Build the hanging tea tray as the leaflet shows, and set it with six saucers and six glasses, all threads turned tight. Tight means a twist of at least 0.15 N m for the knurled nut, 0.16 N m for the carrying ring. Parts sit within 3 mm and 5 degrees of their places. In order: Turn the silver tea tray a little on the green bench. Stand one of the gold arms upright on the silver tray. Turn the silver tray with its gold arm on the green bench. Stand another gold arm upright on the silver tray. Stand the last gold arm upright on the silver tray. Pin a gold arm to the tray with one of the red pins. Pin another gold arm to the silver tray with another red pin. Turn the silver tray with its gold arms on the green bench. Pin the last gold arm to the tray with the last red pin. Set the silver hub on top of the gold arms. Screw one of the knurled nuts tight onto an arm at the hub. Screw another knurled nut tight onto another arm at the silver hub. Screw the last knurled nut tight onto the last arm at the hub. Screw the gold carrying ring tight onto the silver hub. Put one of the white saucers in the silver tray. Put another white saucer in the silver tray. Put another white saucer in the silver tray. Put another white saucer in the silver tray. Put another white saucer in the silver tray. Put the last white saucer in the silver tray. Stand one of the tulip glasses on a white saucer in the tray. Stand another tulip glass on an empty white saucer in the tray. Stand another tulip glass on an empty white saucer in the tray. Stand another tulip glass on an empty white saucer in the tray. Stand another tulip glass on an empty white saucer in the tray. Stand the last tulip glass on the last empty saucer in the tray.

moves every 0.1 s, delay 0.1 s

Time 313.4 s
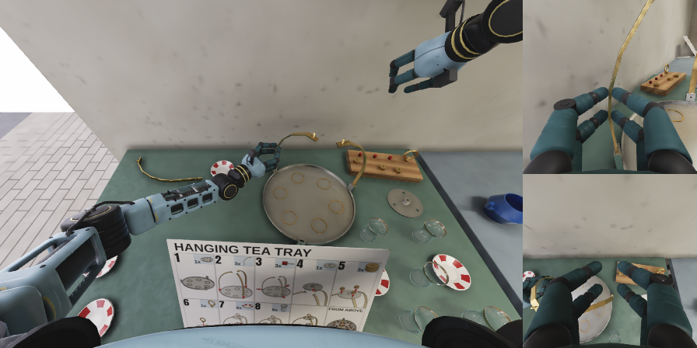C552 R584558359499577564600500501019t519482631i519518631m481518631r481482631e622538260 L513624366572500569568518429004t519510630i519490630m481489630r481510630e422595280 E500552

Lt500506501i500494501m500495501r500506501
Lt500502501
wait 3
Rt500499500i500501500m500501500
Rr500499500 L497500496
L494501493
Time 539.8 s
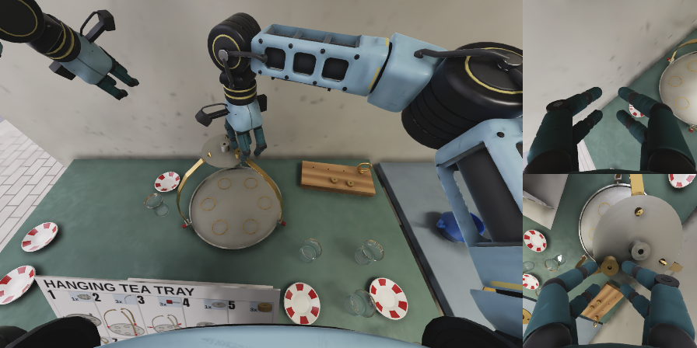C552 R492585330500600500448500586031t519476631i519524631m481523631r481478631e562533297 L420558357499577564571545446020t519518631i519482631m481482631r481518631e383543261 E500552

hold
hold
hold
Rt500504500i500496500m500495500r500505500
hold
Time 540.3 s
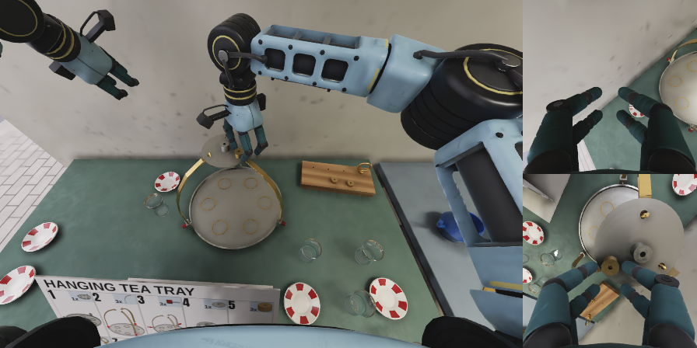C552 R492585330500600501444500583030t519477631i519524631m481523631r481478631e562533297 L420558357499577564571545446020t519518631i519482631m481482631r481518631e383543261 E500552

Rt500504500i500496500
Rt500504500i500496500m500495500r500504500
Rt500504500i500496500
Rt500499500i500499500m500499500r500501500
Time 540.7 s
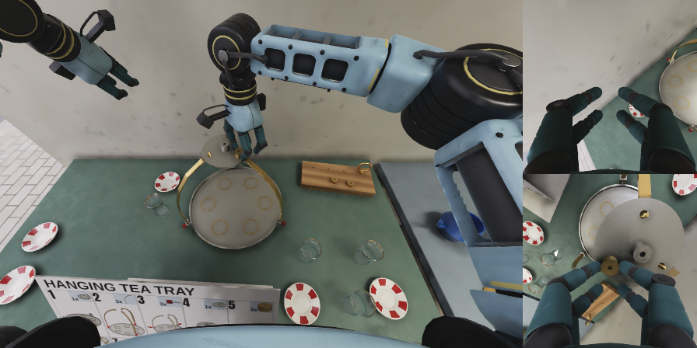C552 R492585330500600501444500583021t519482631i519519631m481517631r481483631e562533297 L420558357499577564571545446020t519518631i519482631m481482631r481518631e383543261 E500552

Rt500509496i500485494m500486494r500514494
Rt500518492i500472486m500474486r500527486
R501499499500502500500t500523489i500466481m500469481r500532481
R502499497500512500500t500521490i500468482m500478486r500522486
R503499495500525501500m500480488r500520488
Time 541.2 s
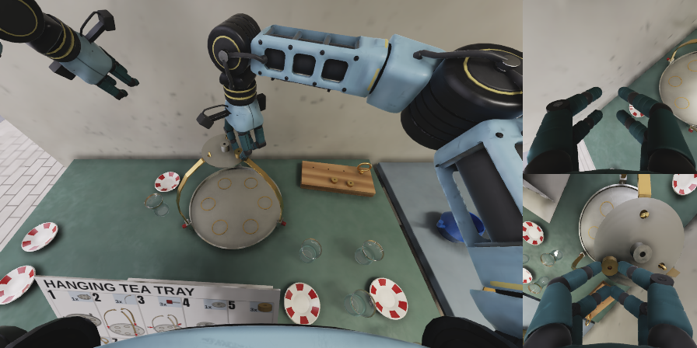C552 R492585330501600500444500583017t519484630i519517630m481506626r481495626e562533297 L420558357499577564571545446020t519518631i519482631m481482631r481518631e383543261 E500552

R503499492500544501500t500520492i500469484m500481489
R503499489500560501500i500470484r500519489e504490497
R501499487500571500500t500519492m500482490
R499499487500575500500i500471485r500517490
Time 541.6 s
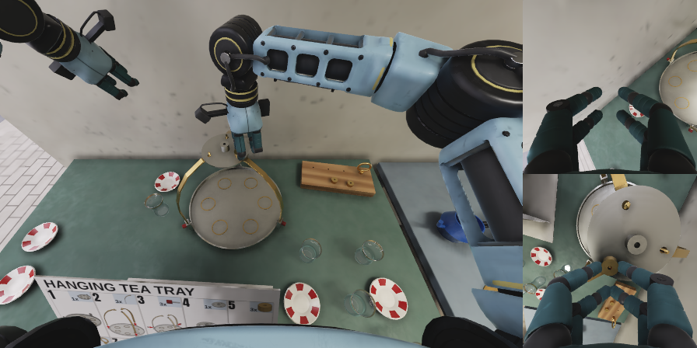C552 R493585328500600500481500598016t519484630i519517630m481506627r481495627e563532297 L420558357499577564571545446020t519518631i519482631m481482631r481518631e383543261 E500552

R496498487500577500500t500517493i500473487m500484491r500516491
R494499488500577500500t500516493i500474488m500485492r500514492
R492499490500577500500t500515494i500475489m500486493r500513493e491487495
R491499492500575501500i500476489m500487493
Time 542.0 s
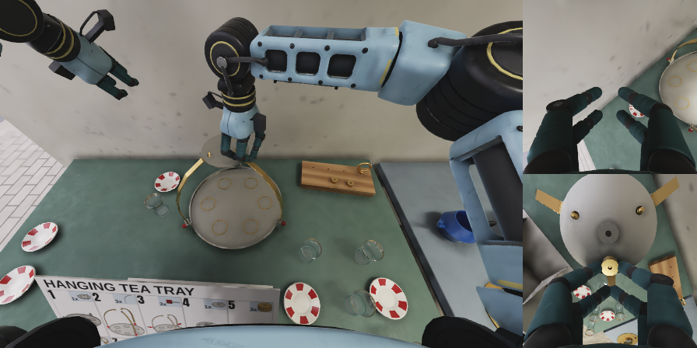C552 R492585325501600500561499579017t518484630i519517630m481506627r481495627e563528295 L420557357499577564571545446020t519518631i519482631m481482631r481518631e383543261 E500552

R492498495500566501500t500514495i500477490m500488494r500512494
R493499497500552501500r500511494
R496499498500533500500t500513495i500478490m500489494
Ri500479491m500490495r500510495
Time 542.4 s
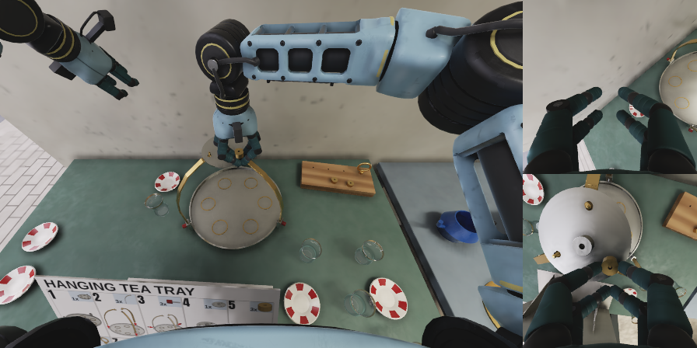C552 R489585323500600500599500515017t518484630i519517630m481506627r481495627e560524294 L420558357499577564571545446020t519518631i519482631m481482631r481518631e383543261 E500552

Rt500512495i500480491m500491495r500509495
Ri500480492m500491496
Rt500512496r500509496
Ri500481492
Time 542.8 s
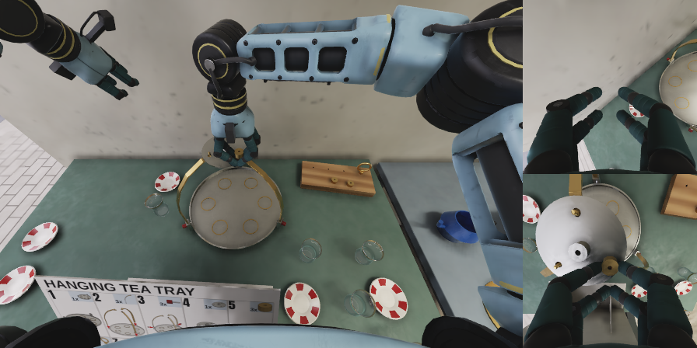C552 R488585323501600500600499500017t518484630i519517630m481506627r481495627e559524294 L420558357499577564571545446020t519518631i519482631m481482631r481518631e383543261 E500552

R502499499500493500500t500506498i500490497m500496498r500504498
R504499499500482500500t500500499i500500499m500500499r500500499
R507499500500465500500t500498500i500502500m500502500r500498500
R510499501500447501500t500496500i500504500m500504500r500496500
R511499504500434501500t500496500i500504500m500504500r500496500e510510504
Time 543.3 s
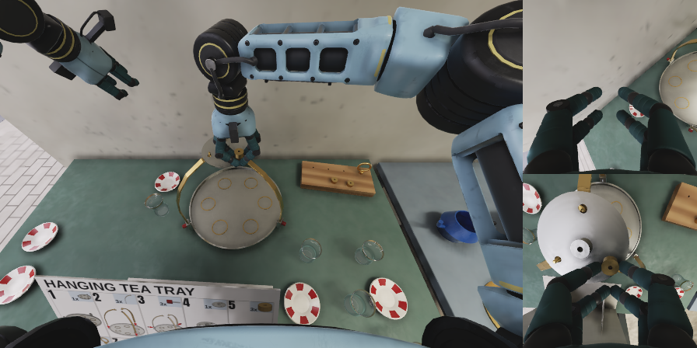C552 R489585323501600500599499511020t518482630i519519631m481507627r481494627e560525294 L420558357499577564571545446020t519518631i519482631m481482631r481518631e383543261 E500552

R511500506500427501500t500497500e508511504
R510500508500424500500t500499500i500501500m500508502r500491502
R507500509500423500500t500499501m500510503r500490503
R505500510500423500500m500510503r500490503
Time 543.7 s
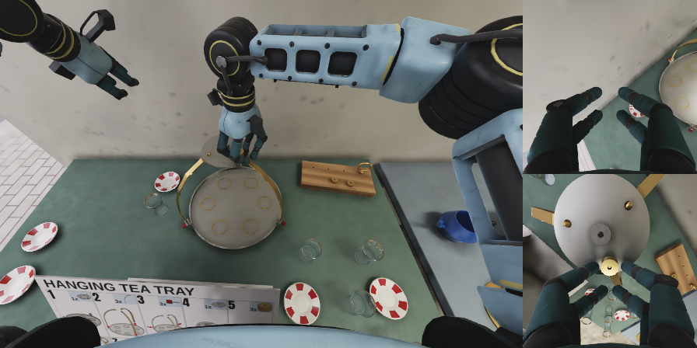C552 R492584325500600500559500581028t518478630i519523631m481512628r481489628e563528295 L420557357499577564571545446020t519518631i519482631m481482631r481518631e383543261 E500552

R502499511500423500500i500501500m500507502r500493502
R501500510501429500500r500495501
R499500508501441500500m500503501
R499500505500458500500
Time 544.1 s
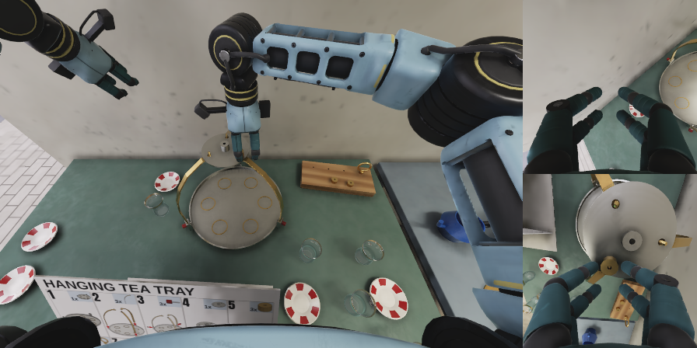C552 R493584329500600500478500598029t518478631i519523631m481521631r481479631e563532297 L420557357499577564571545446020t519518631i519482631m481482631r481518631e383543261 E500552

R499499502500476500500t500499500
hold
R501499499
hold
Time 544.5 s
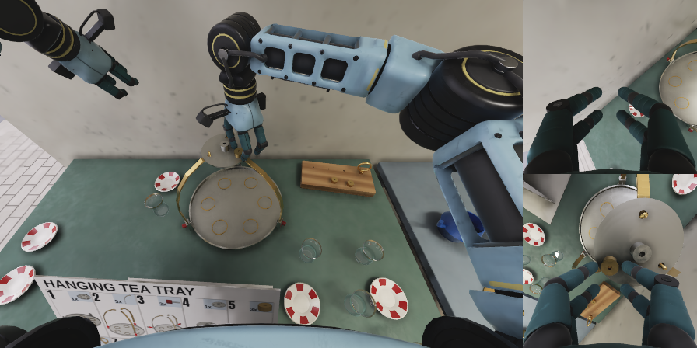C552 R492584330500600500445500583030t518477631i519523631m481523631r481478631e562534297 L420557357499577564571545446020t519518631i519482631m481482631r481518631e383543261 E500552

hold
Rt500505500i500496500m500495500r500504500
hold
Rt500505500i500496500m500494500r500504500
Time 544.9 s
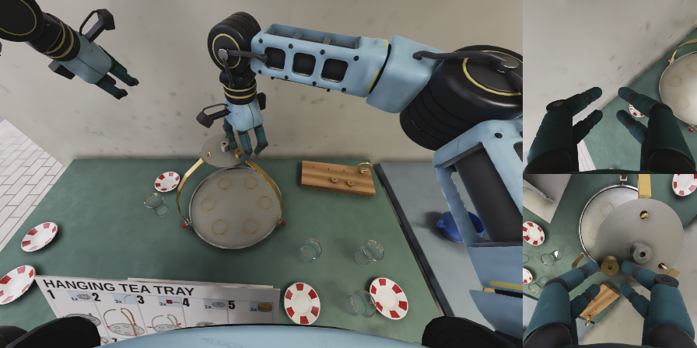C552 R492584330500600500444500583027t518479631i519522631m481521631r481479631e562534297 L420557357499577564571545446020t519518631i519482631m481482631r481518631e383543261 E500552

Rt500505500i500496500m500495500r500504500
Ri500496500r500504500
Rt500504499i500495499m500494498r500505499
Rt501512495i500482493m500482492r500516493
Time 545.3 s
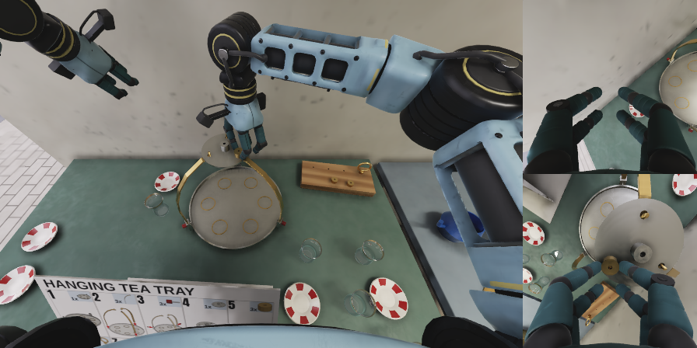C552 R492584330500600500444500583020t518483632i519519631m481516631r481483631e562534297 L420557357499577564571545446020t519518631i519482631m481482631r481518631e383543261 E500552

Rt501519491i500473487m500474486r500525487
R501500499500502500500t500515493i500477490m500482491r500518491
R502499497500512500500t500514495i500479492m500491496r500510496e500496499
R502499495500526500500t500512495i500481492m500493497r500507497
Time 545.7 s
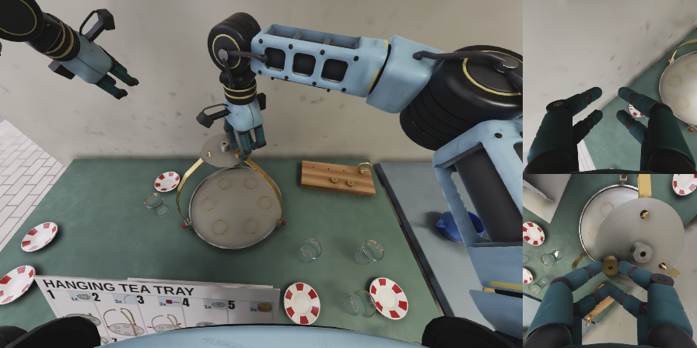C552 R492585330500600500445500583017t519484630i519518631m481504626r481493627e562534297 L420557357499577564571545446020t519518631i519482631m481482631r481518631e383543261 E500552

R503499492500545500500t500512496i500482493m500494498r500506498
R503499489500560500500t500511496i500484494m500495498r500505498
R501499488500570500500t500510497i500485495m500496499r500504499
R499499487500575500500t500509497i500487495m500497499r500503499e501488496
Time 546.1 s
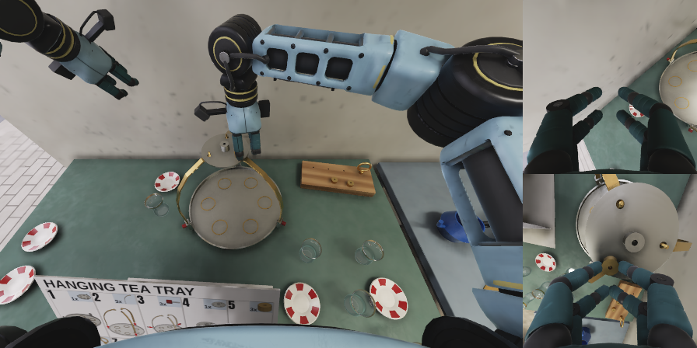C552 R493585328500600500491500600017t518484631i519518631m481505627r481493628e563532297 L420557357499577564571545446020t519518631i519482631m481482631r481518631e383543261 E500552

R497499487500577500500t500508497i500488496m500498499r500502499e498486495
R495499488500577500500t500507498i500489497m500499500r500501500
R493499490500577500500t500506498i500491497m500501500r500499500
R491500492500575500500
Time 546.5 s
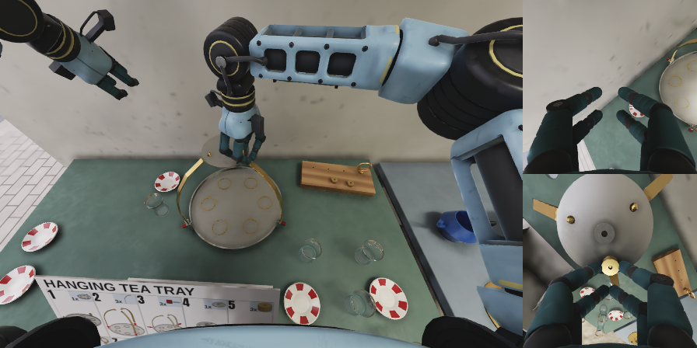C552 R492585324501600500569500572018t518484631i519518631m481506628r481492628e563528295 L420558357499577564571545446020t519518631i519482631m481482631r481518631e383543261 E500552

R492499495500566500500t500505499i500492498m500502501r500498501
R493500497500552500500
R496499498500533500500t500506498i500491497m500501500r500499500
Ri500492497
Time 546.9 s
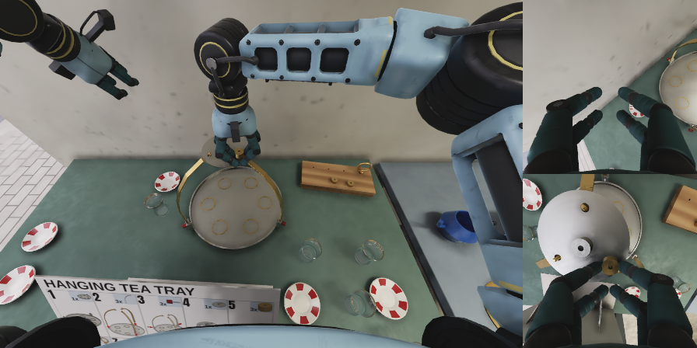C552 R489585323501600499600500510019t518483631i519518631m481507629r481490629e560525294 L420557357499577564571545446020t519518631i519482631m481482631r481518631e384543261 E500552

Rt500504499i500493498m500502501r500498501
Ri500494498
Rt500506498i500492497m500500501r500500501
Rr500501500
R502500498501494500500t500503499i500496499r500501499
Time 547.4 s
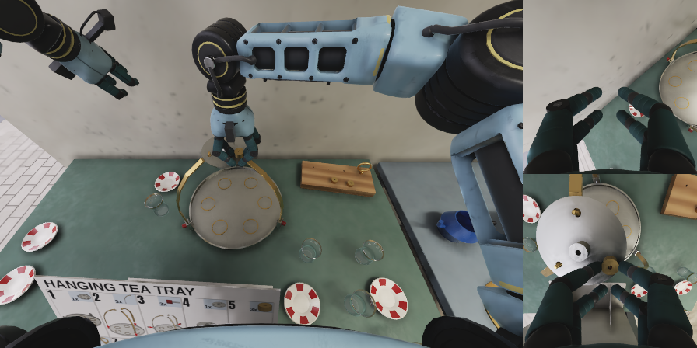C552 R488584323501600499600499500019t518483631i519518631m481509629r481489630e559524294 L420557357499577564571545446020t519518631i519482631m481482631r481518631e384543261 E500552

R504500499501482501500t500499500i500500501m500500499
R507500500500465501500t500497500i500502500m500503500r500497500e506504502
R510499501500447500500t500495500i500504500m500505500r500494501e508507503
R511499504500434500500t500494500i500507499m500511501r500491501e508509504
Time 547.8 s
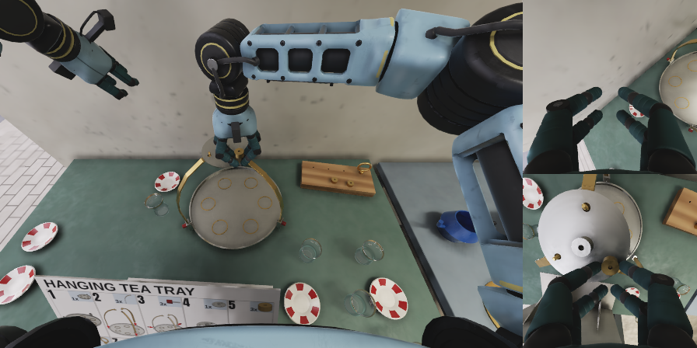C552 R490585323500600500597500524022t518481631i519520631m481509629r481489629e560525294 L420557357499577564571545446020t519518631i519482631m481482631r481518631e384543261 E500552

R511499506500426500500i500505500m500511502r500491502e507512505
R509500508500424500500t500498500i500501500m500510501r500493501e505513505
R507500509500423500500m500506501r500495501e502514505
R505500510500423500500e499514505
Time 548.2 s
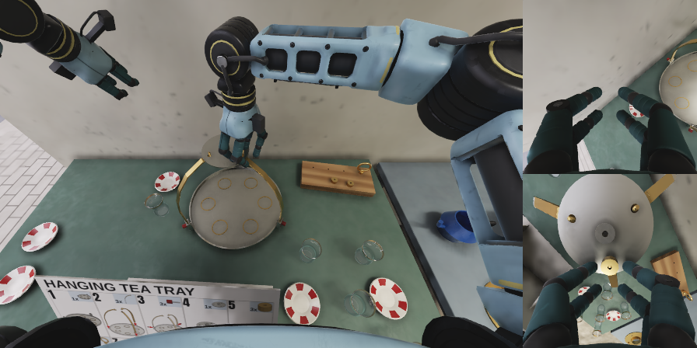C552 R492585325500600500550500587032t518476631i519524631m481520631r481480631e563528295 L420558357499577564571545446020t519518631i519482631m481482631r481518631e383543261 E500552

R503499511500423500500e497512504
R501500510500429500500m500501500
R499500508500441500500r500499500
R499500505500458500500m500501500
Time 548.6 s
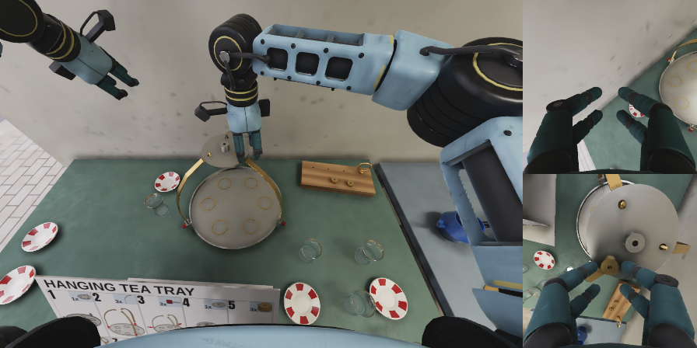C552 R493585329500600500469500595031t518476631i519523631m481522631r481478631e563532297 L420558357499577564571545446020t519518631i519482631m481482631r481518631e383543261 E500552

R499499502500476500500
hold
hold
hold
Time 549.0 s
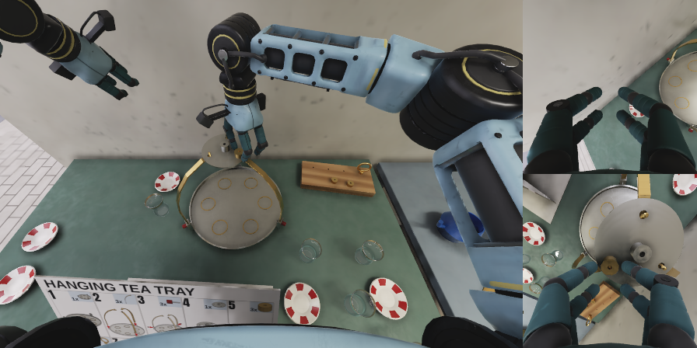C552 R492585330501600500444501583031t518476631i519523631m481523631r481477631e562533297 L420558357499577564571545446020t519518631i519482631m481482631r481518631e383543261 E500552

hold
Rt501506500i500495500m500496500r500505500
hold
Rt500506500i500495500m500496500
Rt500504499i500495500m500496500r500505500
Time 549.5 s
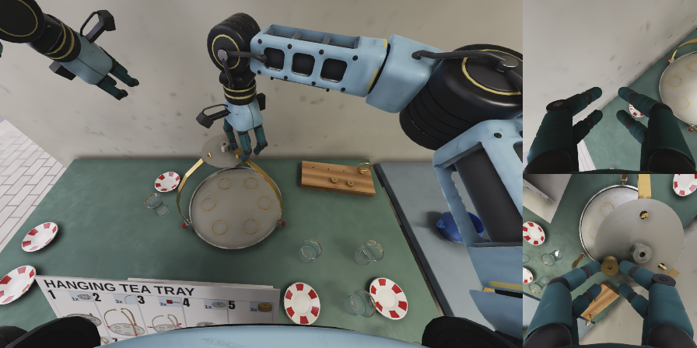C552 R492585330501600500444501583022t519481631i519520631m481520631r481481631e562534297 L420558357499577564571545446020t519518631i519482631m481482631r481518631e383543261 E500552

Rt500502499i500498500m500499500r500501500
Rt500511496i500485494m500486495r500514495
Rt500519492i500473487m500475488r500525488
Rt500522490i500468483m500472485r500528484
R501499499501502501500t500519491i500472485m500483490r500517490
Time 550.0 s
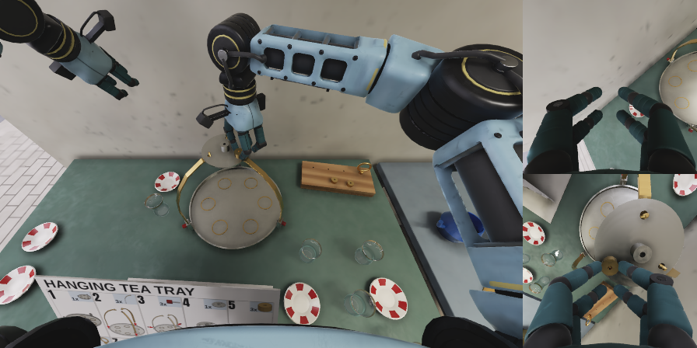C552 R492585330501600500444501583017t519484631i519517631m481508627r481493627e562533297 L420558357499577564571545446020t519518631i519482631m481482631r481518631e383543261 E500552

R502499497501512501500t500518493i500474488m500488494r500512494
R503499495500526500500t500516494i500476490m500490496r500510496
R503499492500545500500t500515494i500478490m500491496r500508496
R503499489500560500500t500514495i500479491m500493497r500507497
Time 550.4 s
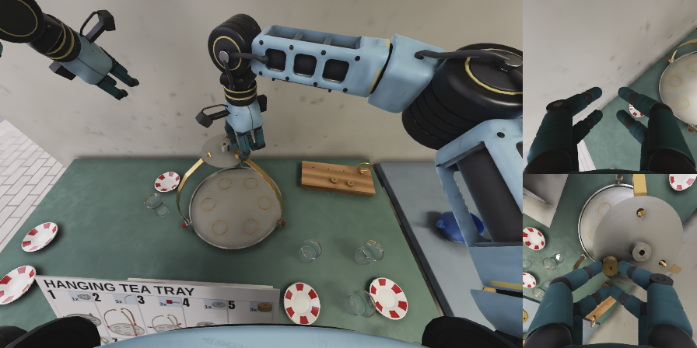C552 R493585330500600500453500588017t519484631i519517631m481506626r481495627e562533297 L420558357499577564571545446020t519518631i519482631m481482631r481518631e383543261 E500552

R501499488500570500500t500512496i500481493m500495498r500505498e503489496
R499499487500575500500t500511496i500483493m500496498r500504498e501487495
R497499487500577500500t500510497i500484494m500497499r500503499e497487495
R495499488500577500500t500509497i500485494m500499499r500501499e495489496
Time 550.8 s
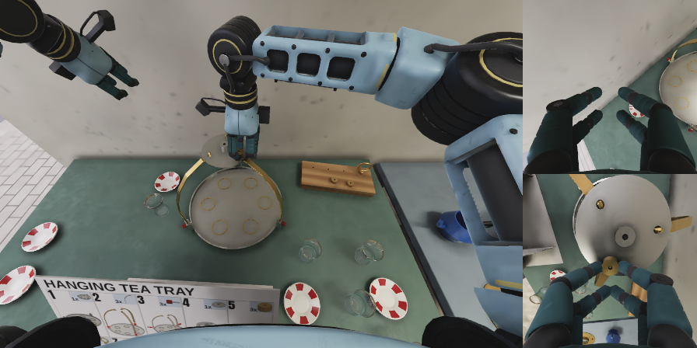C552 R493585327500600500512500599017t518484631i519518631m481506627r481494627e563530296 L420558357499577564571545446020t519518631i519482631m481482631r481518631e383543261 E500552

R493499490500577500500i500486495m500499500e492489496
R491499492500575501500t500508498i500487496m500501500r500500499e490489496
R492499495500566500500i500488496r500499500e489490496
R493500497500552500500
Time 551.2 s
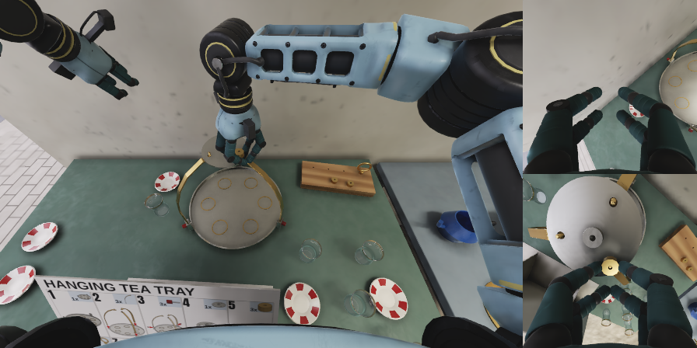C552 R491585323501600500589500546018t518484631i519518631m481507627r481493627e562526295 L420558357499577564571545446020t519518631i519482631m481482631r481518631e383543261 E500552

R496499498500533500500
Rt500507498i500489497m500501501r500499501
hold
Rt500506498i499490497m500502501r500498501
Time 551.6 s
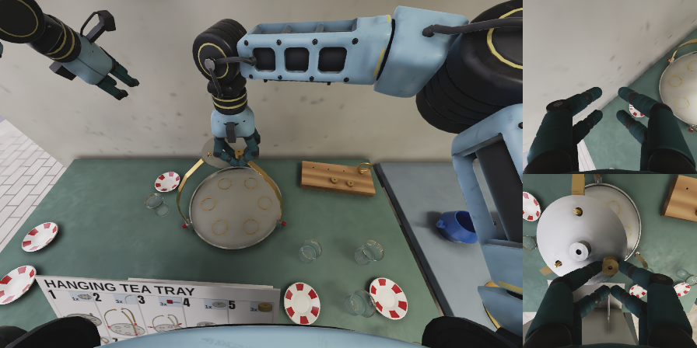C552 R489585323501600500600499502018t518483631i519518631m481508628r481492627e559524294 L420558357499577564571545446020t519518631i519482631m481482631r481518631e384543261 E500552

Ri499491497m500502501r500498501
Rt500505498i499492497m500503501r500497501
R502500498500494500500t500503499i500496498m500501500r500499500
R504500499500482500500t500501500i500499500m500499500r500501500
R507500500500465500500t500498500i500502500m500501499r500499499
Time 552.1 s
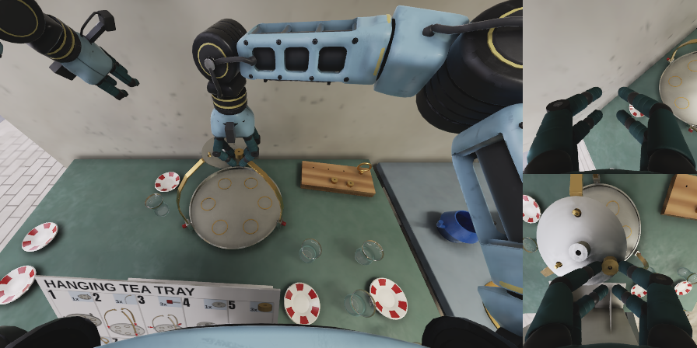C552 R488585323500600500600500501018t518483631i519518631m481511629r481490629e559524294 L420558357499577564571545446020t519518631i519482631m481482631r481518631e383543261 E500552

R510500501500447500500t500496500i500504500m500503500r500497500
R512500504500434500500t500493500i500506500m500508501r500491501
R511499506500426501500m500509502r500490502
R509499508500424501500t500497500i500502500m500509502r500491502e506511504
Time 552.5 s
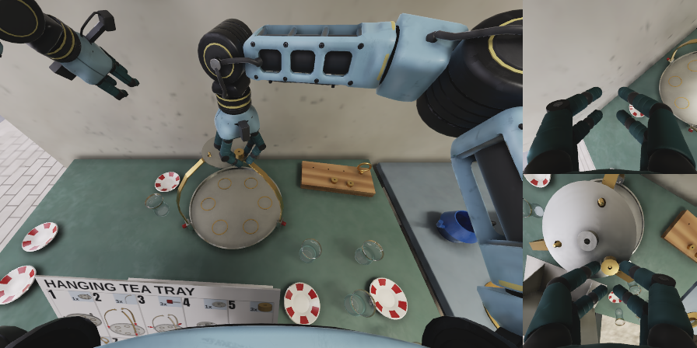C552 R490585323501600500591500540024t518480632i519521631m481512628r481489628e562527295 L420558357499577564571545446020t519518631i519482631m481482631r481518631e383543261 E500552

R507500509500423500500r500494502
R505499510500423500500t500501499i500499499m500504501r500496501
R503500511500423500500
R500500510500429500500i500499500
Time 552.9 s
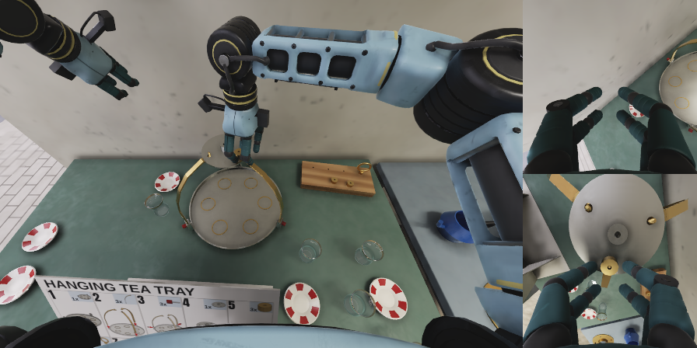C552 R493585326500600500530500595032t518476632i519524632m481521630r481479631e563530296 L420558357499577564571545446020t519518631i519482631m481482631r481518631e383543261 E500552

R499500508500441500500r500499500
R499499505501458500500m500501500
R500500502500476500500
hold
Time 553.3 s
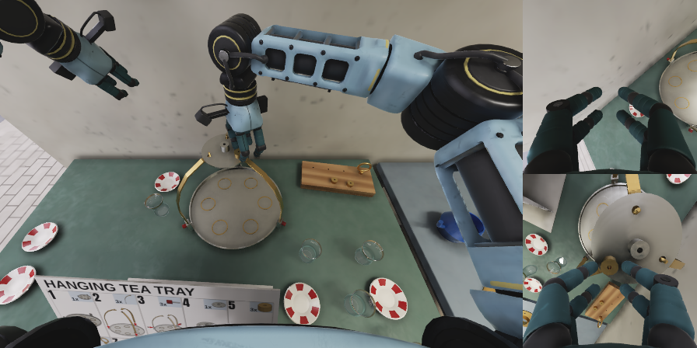C552 R493585330500600500456500590030t518477631i519523631m481522631r481478631e562534297 L420558357499577564571545446020t519518631i519482631m481482631r481518631e383543261 E500552

hold
R501499499
hold
Rt500504500i500494499m500496500r500504500
Ri500494499
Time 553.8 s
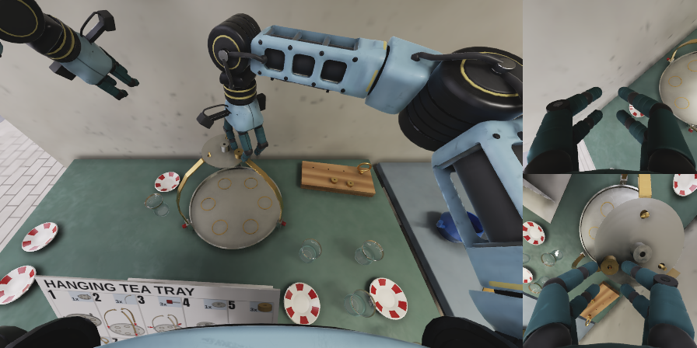C552 R492585330500600500444501583030t518477631i519523631m481523631r481477631e562534297 L420558357499577564571545446020t519518631i519482631m481482631r481518631e383543261 E500552

Rt500504500i500495500m500496500r500504500
Rt500504500i500496500m500496500r500504500
Rt500502500i500501500m500498500r500502500
Rt500509497i500485494m500486495r500514495
Rt500518492i500471485m500473486r500527486
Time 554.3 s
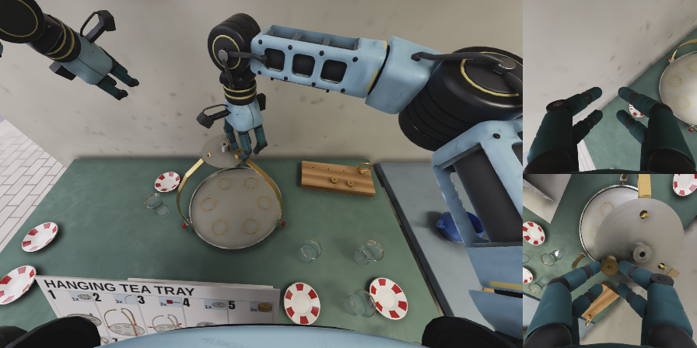C552 R492585330500600500444500583021t518481631i519519631m481518631r481482631e562534297 L420558357499577564571545446020t519518631i519482631m481482631r481518631e383543261 E500552

Rt500524488i500463478m500466479r500534479
R501499498501502500500t500522489i500466480m500477485r500523485
R502499497501512500500t500522490i500466481m500480488r500520488
R503499495500526500500t500521490i500468482m500481489r500518489
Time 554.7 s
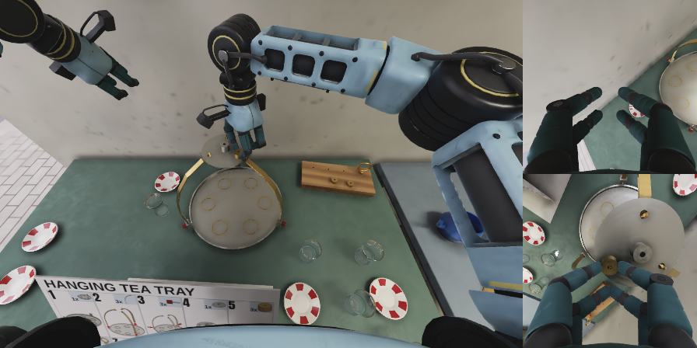C552 R492585330500600500444500583016t518484630i519516630m481505626r481495626e562534297 L420558357499577564571545446020t519518631i519482631m481482631r481518631e383543261 E500552

R503499492500545501500t500520491i500468483m500482490r500518490e503493498
R503499489500560501500i500469483m500483490r500517490e504490497
R501499487500570500500t500519492i500470485m500483491r500517491e503489496
R499499487500575500500i500471485m500484491r500516491e500488496
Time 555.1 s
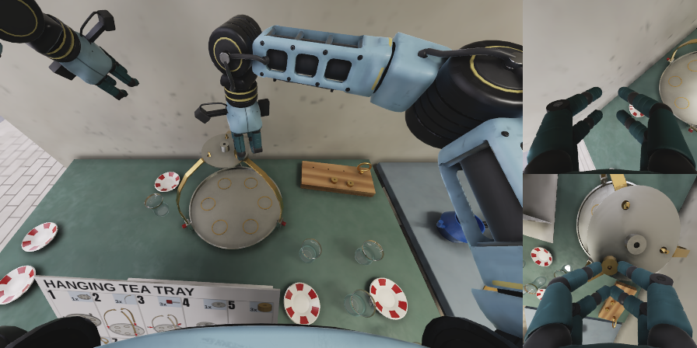C552 R493585328500600500482500598016t518484630i519516630m481505626r481495626e563532297 L420558357499577564571545446020t519518631i519482631m481482631r481518631e383543261 E500552

R497499487500577500500t501518493i500471486m500485492r500515492
R494499488500577500500t501517493i500472486m500486492r500514492
R492499490500577500500i500473488m500487493r500513493
R491499492500575501500t500516494i500474488
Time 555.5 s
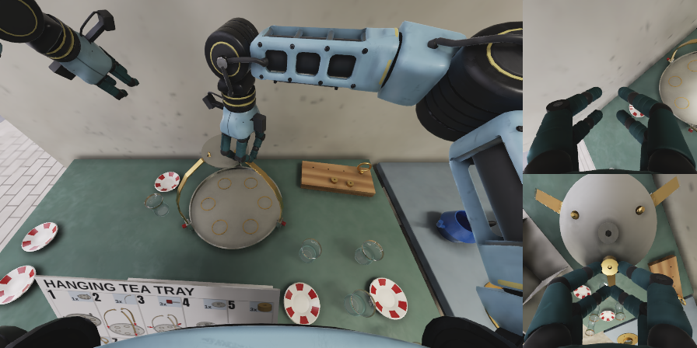C552 R492585325501600500561499579017t518483630i519517630m481505627r481495627e563528295 L420558357499577564571545446020t519518631i519482631m481482631r481518631e383543261 E500552

R492499495500566501500t500515494i500475489m500488494r500512494
R493499497500552501500m500489494r500511494e491491496
R496499498500533500500t500514495i500476490m500490495r500510495
Ri500477490
